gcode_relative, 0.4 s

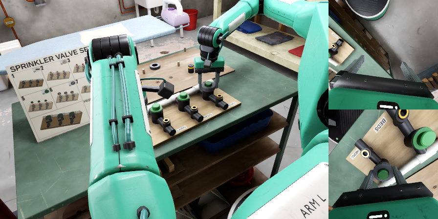R 447 -235 79, 1 0 -100, 94 33 1, 55. L 500 286 240, 0 0 -100, 0 100 0, 110. Base. Camera 255 620 629, 34 -72 -61, -93 -37 -8

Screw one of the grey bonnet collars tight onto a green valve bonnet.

T1 G91 G1 X0.0 Y0.1 Z-0.4 A-0.2 B0.4 C-43.8 S47.1
